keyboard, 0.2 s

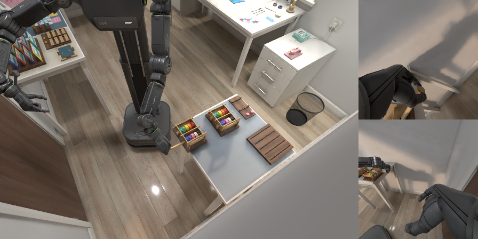R -626 734 548, 52 77 37, 38 18 -91, 39, tips 12 4 104, 12 74 105, 5 37 62, -8 34 56, -18 33 50. L -61 932 399, 30 95 3, -51 14 85, 6, tips 13 -26 104, 13 -52 105, 6 -36 54, -8 -34 48, -18 -32 45. Base. Camera 986, 1 84 54, 100 -1 0

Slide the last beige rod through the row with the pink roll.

L> d7 f1 w4 i1 x6
